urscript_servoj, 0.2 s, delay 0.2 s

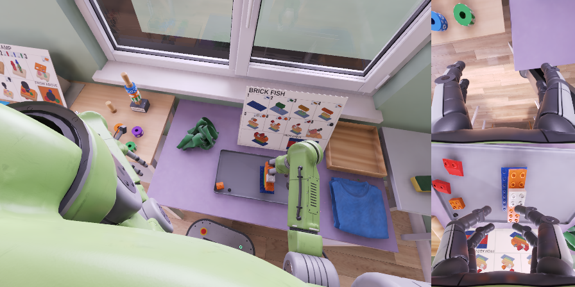R joints -10 -29 54 72 34 -106 -61, 447 -127 122, 17 4 -99, -26 97 -1, 39, tips 18 -27 147, 18 28 147, -18 25 146, -18 -25 146. L joints 58 -48 76 76 48 -131 80, 234 445 197, 0 0 -100, 0 -100 0, 126, tips 18 74 147, 18 -74 147, -18 -74 147, -18 74 147. Torso joints 827. Base. Camera 91 24 895, 43 16 -89, 35 -94 0
servoj([-0.1826, -0.4991, 0.9344, 1.2583, 0.5914, -1.8435, -1.0652]) # right
rq_move(176) # right
set_thumb([0.018, -0.027, 0.147]) # right
set_index([0.018, 0.028, 0.147]) # right
set_middle([-0.018, 0.025, 0.146]) # right
set_ring([-0.018, -0.025, 0.146]) # right
servoj([1.0157, -0.8362, 1.3253, 1.3272, 0.8341, -2.2899, 1.3893]) # left
rq_move(0) # left
set_thumb([0.018, 0.074, 0.147]) # left
set_index([0.018, -0.074, 0.147]) # left
set_middle([-0.018, -0.074, 0.147]) # left
set_ring([-0.018, 0.074, 0.147]) # left
set_torso([0.827])
set_base([0.000, 0.000, 0.0000])

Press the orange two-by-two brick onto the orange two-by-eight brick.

servoj([0.0521, -0.3344, 0.8590, 1.1401, 0.6203, -1.8167, -1.3397]) # right
rq_move(179) # right
set_index([0.018, 0.027, 0.147]) # right
set_middle([-0.018, 0.026, 0.146]) # right
set_ring([-0.018, -0.026, 0.147]) # right
set_base([0.000, 0.000, -0.0001])
